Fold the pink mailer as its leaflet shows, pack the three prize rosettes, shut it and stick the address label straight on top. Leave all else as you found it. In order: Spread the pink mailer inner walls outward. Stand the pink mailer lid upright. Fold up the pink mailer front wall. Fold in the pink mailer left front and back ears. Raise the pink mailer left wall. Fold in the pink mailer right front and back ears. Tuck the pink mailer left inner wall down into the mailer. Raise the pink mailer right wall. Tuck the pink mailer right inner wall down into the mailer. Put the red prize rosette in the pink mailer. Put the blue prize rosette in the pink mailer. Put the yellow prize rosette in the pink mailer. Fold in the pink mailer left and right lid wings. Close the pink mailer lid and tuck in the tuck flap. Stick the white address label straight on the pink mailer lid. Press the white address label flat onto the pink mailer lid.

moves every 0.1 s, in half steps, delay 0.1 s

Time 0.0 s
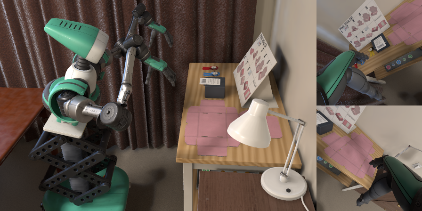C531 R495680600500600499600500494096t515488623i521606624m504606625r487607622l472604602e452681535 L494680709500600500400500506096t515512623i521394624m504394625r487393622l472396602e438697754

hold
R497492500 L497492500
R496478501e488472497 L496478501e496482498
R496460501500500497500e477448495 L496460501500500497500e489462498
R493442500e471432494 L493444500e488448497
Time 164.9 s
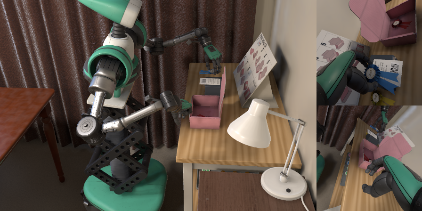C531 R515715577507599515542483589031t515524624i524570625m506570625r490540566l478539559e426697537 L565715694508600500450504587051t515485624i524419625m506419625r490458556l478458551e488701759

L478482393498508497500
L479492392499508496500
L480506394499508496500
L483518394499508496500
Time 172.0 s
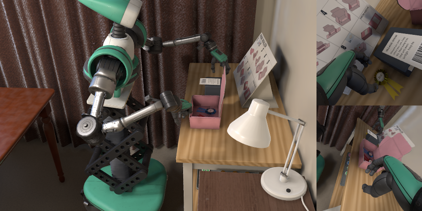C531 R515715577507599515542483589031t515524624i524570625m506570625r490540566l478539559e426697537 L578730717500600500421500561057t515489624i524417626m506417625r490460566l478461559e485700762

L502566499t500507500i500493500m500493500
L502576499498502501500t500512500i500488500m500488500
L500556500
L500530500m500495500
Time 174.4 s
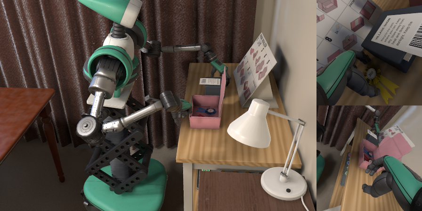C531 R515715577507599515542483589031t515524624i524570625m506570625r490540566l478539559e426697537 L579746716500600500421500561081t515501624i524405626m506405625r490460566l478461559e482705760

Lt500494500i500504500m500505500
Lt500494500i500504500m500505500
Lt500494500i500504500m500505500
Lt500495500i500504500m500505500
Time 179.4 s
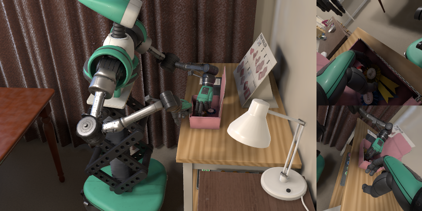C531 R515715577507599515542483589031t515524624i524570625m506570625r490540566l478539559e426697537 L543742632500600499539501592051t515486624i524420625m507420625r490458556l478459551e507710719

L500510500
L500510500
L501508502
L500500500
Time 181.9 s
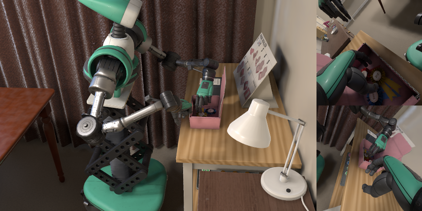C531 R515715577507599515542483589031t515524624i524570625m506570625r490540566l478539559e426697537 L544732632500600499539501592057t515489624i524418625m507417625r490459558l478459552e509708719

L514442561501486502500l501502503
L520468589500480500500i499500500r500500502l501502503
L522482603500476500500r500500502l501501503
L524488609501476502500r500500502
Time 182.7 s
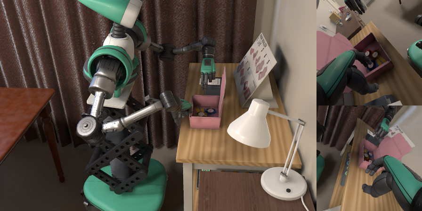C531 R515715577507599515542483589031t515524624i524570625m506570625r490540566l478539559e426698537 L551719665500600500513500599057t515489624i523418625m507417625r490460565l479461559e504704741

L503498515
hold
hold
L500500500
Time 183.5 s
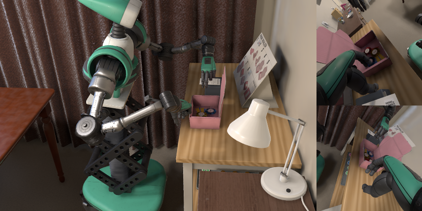C531 R513715575507599515542484589031t515524624i524570625m506570625r490540566l478539559e425697535 L551719667499600500510500600057t515489624i523418625m507417625r490460566l479461560e501703743

B481470499
B483474499
B489483499
hold
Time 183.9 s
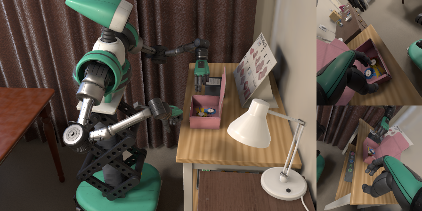C531 R503715563508598516542482589031t515524624i524570625m506570625r490540566l478539559e416697525 L541718655500600501510499599057t515489624i523418625m507417625r490460566l479461560e493703732

hold
hold
hold
hold
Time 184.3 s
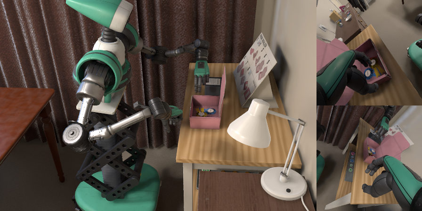C531 R504715564507599515542483589031t515524624i524570625m506570625r490540566l478539559e414698524 L541719656499600500510500599057t515489624i523418625m507417625r490460566l479461560e491703731

hold
hold
hold
Ri497513500m498512500
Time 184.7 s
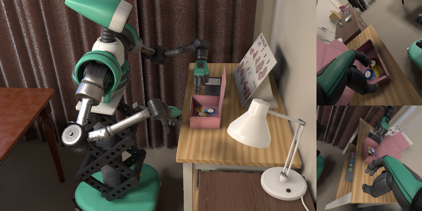C531 R503715564507599515542483589031t515524624i524570625m506570625r490540566l478539559e414697524 L541719655499600501510499599057t515489624i523418625m507417625r490460566l479461560e491703731

Ri497517501m498516503
Ri498517500m498517502
Ri500517499m499517501
Ri502517497m500517499
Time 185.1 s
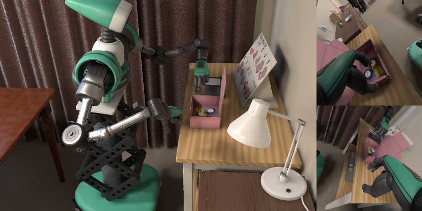C531 R503715564507599515542483589049t515524624i521588626m504588627r490540566l478539559e414697524 L541719655499600501510499599057t515489624i523418625m507417625r490460566l479461560e491703731

Ri502517496m500517498
Ri502516495m500517497
Ri501516494m500517496
Ri501516493m500517495
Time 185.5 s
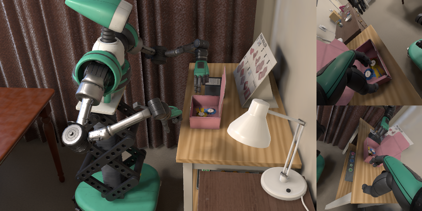C531 R503715564507599515542483589072t515524624i524611621m504611625r490540566l478539559e414697524 L541719655499600501510499599057t515489624i523418625m507417625r490460566l479461560e491703731

Ri501515492m500517493
Ri501511493m500516492
Ri501507495m500516491
Ri501506495m500513492
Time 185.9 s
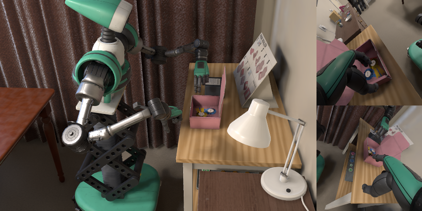C531 R503715564507599515542483589092t515524624i525628612m504633616r490540566l478539559e414697524 L541719655499600501510499599057t515489624i523418625m507417625r490460566l479461560e491703731

Ri501506495m500509494
Ri501506495m500507495
R501498502502500499500i501505495m500506496
R505498507503500498500i500505494m500505496
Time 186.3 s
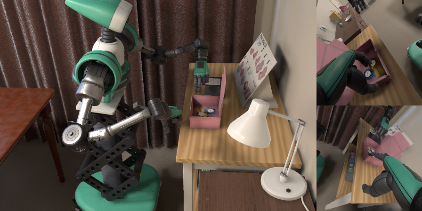C531 R503715564507599515542483589096t515524624i526635606m504647608r490540566l478539559e414697524 L541719655499600501510499599057t515489624i523418625m507417625r490460566l479461560e491703731

R512496513508502494500i500505495m500505496
R521492522513502491500i500505494m500504496
R527488530517504486500i501505494e503510505
R533484536522506482500i501505494e502512506
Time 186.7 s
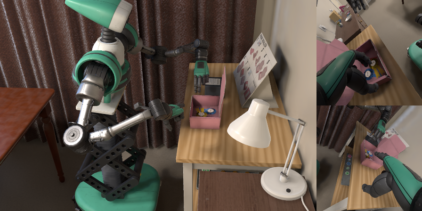C531 R507714567512597522542475587096t515524624i526639603m504653603r490540566l478539559e415699525 L541719655499600501510499599057t515489624i523418625m507417625r490460566l479461560e491703731

R539480541526508479500e504516509
R544472545531508478500i500505494e508522514
R549466548534510476500i500505494e510526517
R555460549539514475500e511528519
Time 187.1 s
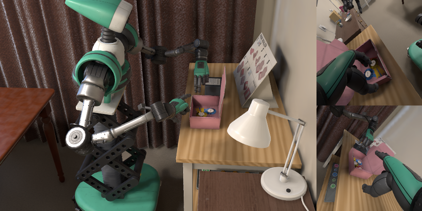C531 R515709576527589538542454578096t515524624i526643598m504653602r490540566l478539559e416702526 L541718655499600501510499599057t515489624i523418625m507417625r490460566l479461560e492703731

R559454549542518473500e512532521
R561448545545522473500i501500500e513532522
R562444539547526473500i500499501e516534526
R563440533551528476500e520536528
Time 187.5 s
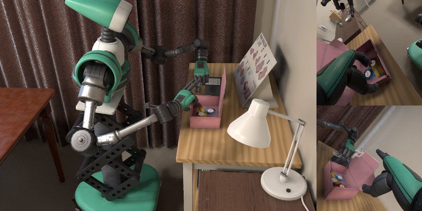C531 R528699586547568556540427556096t515524624i527646595m504653602r490540566l478539559e419707530 L541719655499600501510499599057t515489624i523418625m507417625r490460566l479461560e491703731

R566442527552532480500i500499501e524536530
R566446519553536484500i500499501e528536532
R565452512553538489500e529536533
R562464507554540496500e531536537
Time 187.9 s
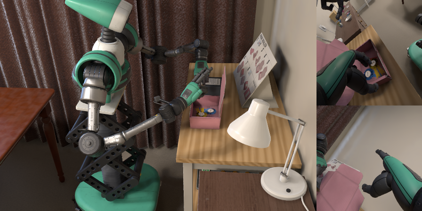C531 R542686592567540563538409517096t515524624i527644596m504653602r490540566l478539559e424713535 L541719655499600501510499599057t515489624i523418625m507417625r490460566l479461560e491703731

R561478506552540504500e535532539
R556492506550540511500e537530542
R551510510546540519500e540528543
R547530518541540527500e542526541
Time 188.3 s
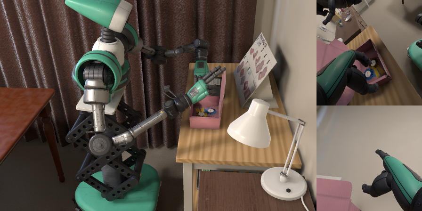C531 R555682592582522553540412475096t515524624i527644597m504653602r490540566l478539559e431719541 L541718655499600501510499599057t515489624i523418625m507417625r490460566l479461560e491703731

R540546528537536535500
R529558541532532541500
R516566553525526546500e549514541
R508562566517520552500e559504531
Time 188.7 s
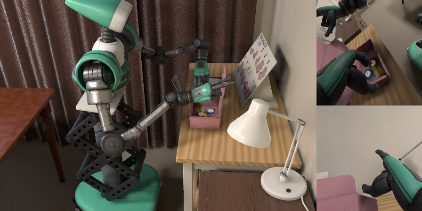C531 R562692598586532539550434444096t515524624i527644597m504653602r490540566l478539559e440724550 L541719655499600501510499599057t515489624i523418625m507417625r490460566l479461560e491703731

R502544572506508553500e577486519
R504512571495496548500e590466502
R503484559485484540500e594450484
R501468546480478534500e589438476
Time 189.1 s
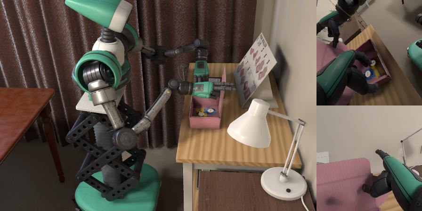C531 R563700612573558537566454440096t515524624i527644597m504653602r490540566l478539559e454722555 L541718655499600501510499599057t515489624i523418625m507417625r490460566l479461560e491703731

R492466537476476532500e580434475
R483466532472476530500e571428476
R476470525471476528500e561428479
R471472518471476528500e553428482
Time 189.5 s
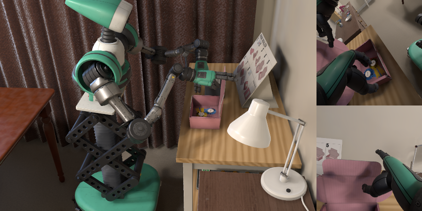C531 R560695619553578534583462460096t515524624i527644597m504653602r490540566l478539559e471710550 L541719655499600501510499599057t515489624i523418625m507417625r490460566l479461560e491703731

R468474510470478527500e544430483
R465476506469480525500e538432485
R464478501470480524500e532436487
R465482496474482521500e526442489
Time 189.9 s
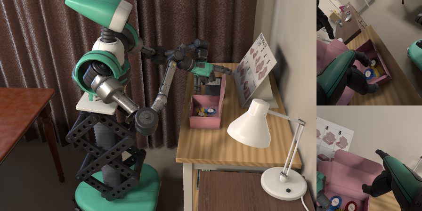C531 R553691621533592523593471479096t515524624i527644597m504653602r490540566l478539559e480696546 L541719655499600501510499599057t515489624i523418625m507417625r490460566l479461560e491703731

R467482492475484520500e519446489
R469482490477486516500e516450491
R471484491480488514500e513456493
R474488491482490513500e509466496
